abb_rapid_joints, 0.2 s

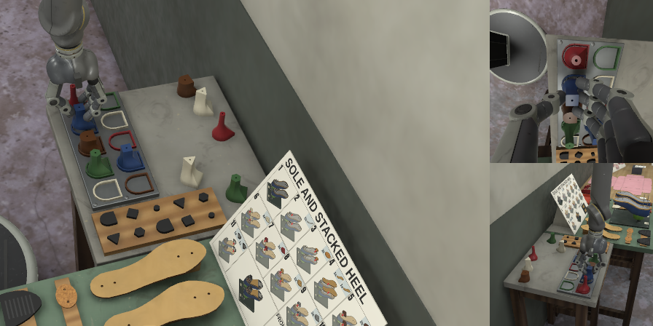R joints 3 52 7 130 43 -8 -48, 438 27 88, 7 1 -100, 98 18 7, 18, tips 0 -21 176, 30 16 177, 0 21 179, -30 13 177. Torso joints 961. Base. Camera 401 -1342 1437, 22 64 -74, 97 -20 12
MoveAbsJ [3.2,51.7,6.7,129.7,43.2,-8.0,-48.5], vmax, fine, tool0;
g_MoveTo 18.3;
Set_thumb [0.0,-21.0,176.1];
Set_index [30.3,15.9,177.1];
Set_middle [0.0,20.5,178.6];
Set_ring [-30.3,13.0,177.2];
Set_torso [961.4];
Set_base [0.0,0.0,0.0];

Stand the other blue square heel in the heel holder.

MoveAbsJ [3.3,53.0,7.0,128.8,43.3,-8.7,-47.9], vmax, fine, tool0;
g_MoveTo 3.3;
Set_thumb [0.0,-16.0,175.1];
Set_index [30.3,15.5,177.2];
Set_middle [0.0,12.3,175.7];
Set_ring [-30.3,13.8,177.2];
